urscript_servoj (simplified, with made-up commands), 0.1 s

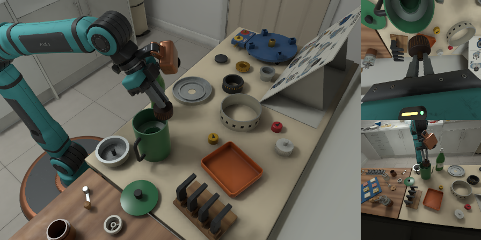R joints 2 -12 89 0 71 0, 627 -22 256, 51 -2 -86, 4 100 0, 13. Base. Camera 863 -502 765, -24 62 -74, 95 31 -5
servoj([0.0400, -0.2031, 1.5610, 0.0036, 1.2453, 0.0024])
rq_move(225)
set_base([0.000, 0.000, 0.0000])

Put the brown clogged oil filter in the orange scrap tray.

servoj([0.0376, -0.1178, 1.5315, 0.0025, 1.1850, 0.0039])
rq_move(234)
